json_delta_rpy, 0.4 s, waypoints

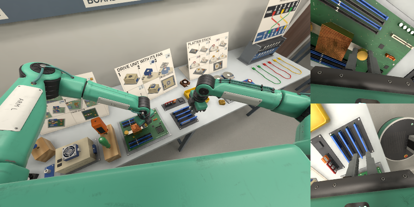R 467 -270 1001, 1 0 -100, -100 -5 -1, 18. L 466 7 897, 0 0 -100, 60 -80 0, 23. Base. Camera 129 -11 1581, 58 -7 -81, -13 -99 0

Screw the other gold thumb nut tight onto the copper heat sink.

{"right": {"position": {"x": -0.4, "y": -0.2, "z": 0.1}, "rotation": {"roll": -0.1, "pitch": 0.0, "yaw": 0.0}}, "left": {"position": {"x": -0.3, "y": -2.6, "z": 2.2}, "rotation": {"roll": 0.2, "pitch": -0.4, "yaw": -50.0}, "grip": 0.00}, "base": {"forward": -0.1, "left": -0.1, "turn_left": 0.0}}
